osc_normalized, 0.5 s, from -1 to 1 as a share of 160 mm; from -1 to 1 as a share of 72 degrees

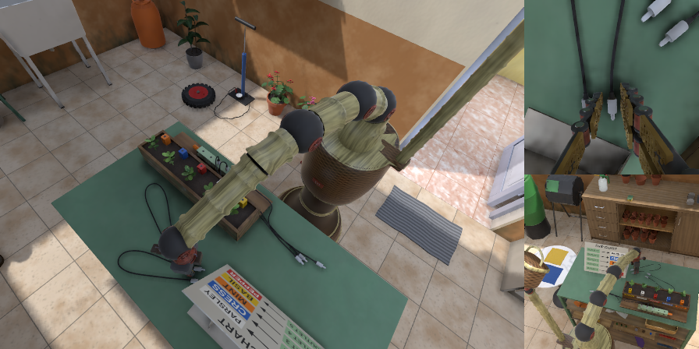R 839 -54 30, 0 0 -100, -77 -64 0, 26. Base. Camera 849 184 920, -43 -34 -84, -73 68 9

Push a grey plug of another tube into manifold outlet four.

[-0.005, 0.001, -0.038, 0.000, 0.000, 0.000, 1.00, 0.000, 0.000, 0.000]
